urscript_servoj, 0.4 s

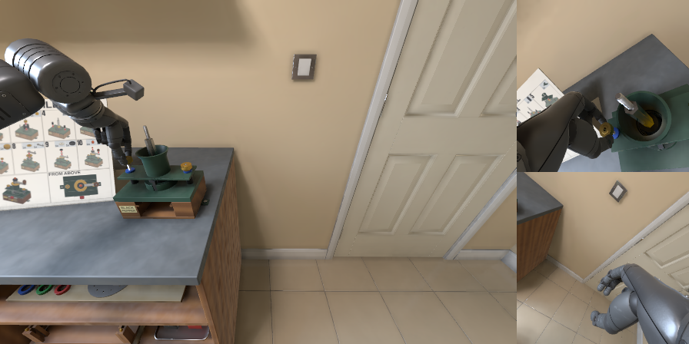R joints 160 62 -85 99 -77 110 -140, 403 -321 304, 0 0 -100, 100 1 0, 36, tips 15 21 124, 23 72 125, 6 72 126, -10 40 66, -21 39 60. L joints 133 47 -96 78 79 -83 43, 646 335 150, -2 4 -100, -97 -26 1, 11, tips 15 -29 124, 15 -64 125, 7 -45 63, -10 -43 55, -22 -42 51. Torso joints 132. Base. Head 0 17. Camera 217 0 365, 85 0 -52, 0 -100 0
servoj([2.7890, 1.0803, -1.4828, 1.7314, -1.3488, 1.9116, -2.4515]) # right
rq_move(160) # right
set_thumb([0.015, 0.021, 0.124]) # right
set_index([0.023, 0.072, 0.125]) # right
set_middle([0.006, 0.072, 0.126]) # right
set_ring([-0.010, 0.040, 0.066]) # right
set_little([-0.021, 0.039, 0.060]) # right
servoj([2.3169, 0.8251, -1.6809, 1.3556, 1.3711, -1.4566, 0.7529]) # left
rq_move(227) # left
set_thumb([0.015, -0.029, 0.124]) # left
set_index([0.015, -0.064, 0.125]) # left
set_middle([0.007, -0.045, 0.063]) # left
set_ring([-0.010, -0.043, 0.055]) # left
set_little([-0.022, -0.042, 0.051]) # left
set_torso([0.132])
set_base([0.000, 0.000, 0.0000])
set_head([-0.0013, 0.2965])

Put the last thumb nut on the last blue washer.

rq_move(161) # right
set_thumb([0.015, 0.022, 0.124]) # right
set_ring([-0.010, 0.041, 0.065]) # right
servoj([2.3048, 0.8365, -1.6818, 1.3758, 1.3621, -1.4466, 0.7653]) # left
rq_move(255) # left
set_thumb([0.016, -0.041, 0.121]) # left
set_index([0.017, -0.052, 0.123]) # left
set_ring([-0.010, -0.044, 0.055]) # left
set_base([0.000, 0.000, 0.0001])
set_head([-0.0001, 0.2994])
